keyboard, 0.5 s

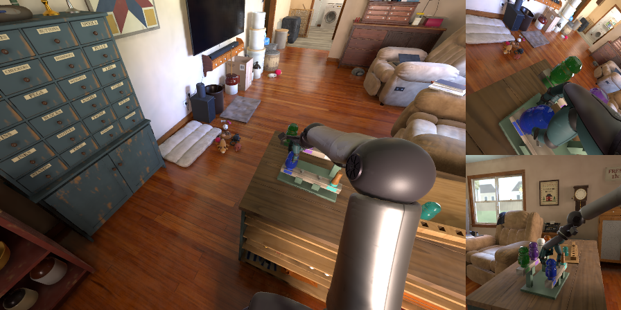R 274 574 600, 1 100 0, 10 0 100, 39, tips 15 19 124, 25 72 125, 6 75 125, -10 40 60, -21 40 55. Base. Camera 734, 0 69 72, 100 0 0

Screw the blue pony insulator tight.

> d1 w1 i1 e53 x14 thumb 0 -13 6 index 0 6 2 middle 1 5 3 ring 0 1 -4 little -1 1 -3
